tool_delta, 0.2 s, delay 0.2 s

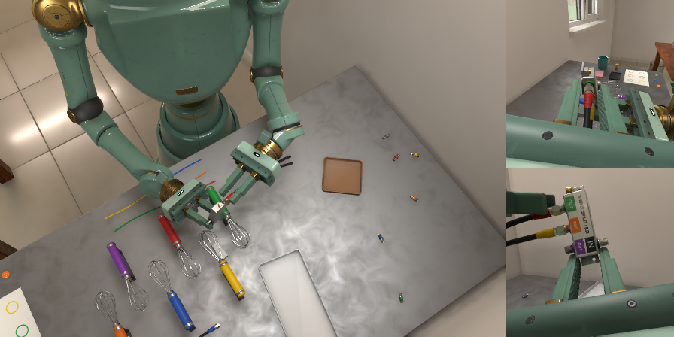R -97 1107 354, 75 -30 -59, -65 -17 -74, 25. L -55 1036 390, -63 8 -77, -74 23 63, 22. Base. Camera 1337, 0 92 40, 100 0 0

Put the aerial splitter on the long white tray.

R500500500500500500475 L509485497473475437504
